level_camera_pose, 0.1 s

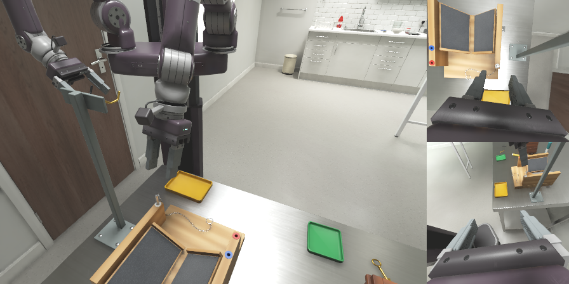R -367 259 642, 72 64 -27, -33 -3 -94, 94. L -114 332 386, -18 94 -29, -85 0 52, 50. Base. Camera 1377, 1 56 83, 100 -1 0
R408565410572564473467497406094 L471583346482594471415500552050 B500500500

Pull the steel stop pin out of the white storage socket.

R408565411572564473467497406094 L470584344482594470414500550050
